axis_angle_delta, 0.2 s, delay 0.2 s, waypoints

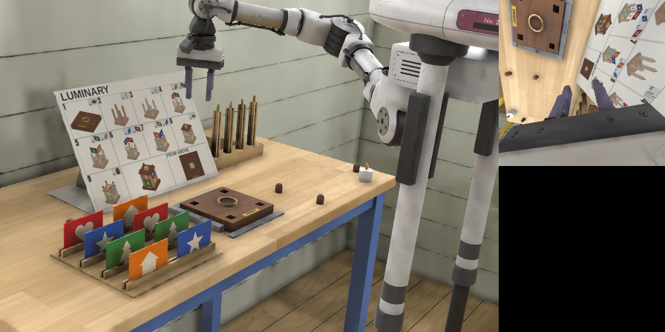R 760 130 1083, 0 1 -100, 81 59 0, 40. Base. Camera -516 1288 1509, 64 -69 -33, -71 -70 7

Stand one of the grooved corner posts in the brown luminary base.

position: 5.2 -8.7 1.1; rotation: -0.01 -0.02 -1.00 18.1
base: 0.0 0.0 0.0
